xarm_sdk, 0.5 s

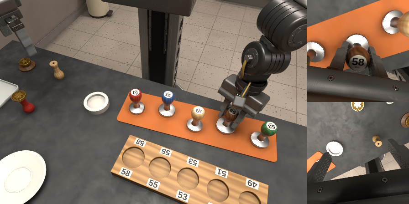R 526 -189 241, 0 0 -100, -38 -93 0, 110. L 461 376 57, 15 -9 -98, -50 -87 0, 37. Camera 845 276 576, -57 -19 -80, -31 95 0
right.set_servo_cartesian([525.9, -188.6, 240.7, 180.0, -0.1, -22.1])
right.set_gripper_position(850)
left.set_servo_cartesian([460.7, 375.7, 56.8, -179.9, -10.1, -30.0])
left.set_gripper_position(286)

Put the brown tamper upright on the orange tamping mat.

right.set_servo_cartesian([525.9, -188.9, 240.7, 180.0, -0.1, -22.1])
left.set_servo_cartesian([460.8, 374.9, 55.6, -179.9, -10.1, -30.0])
left.set_gripper_position(563)
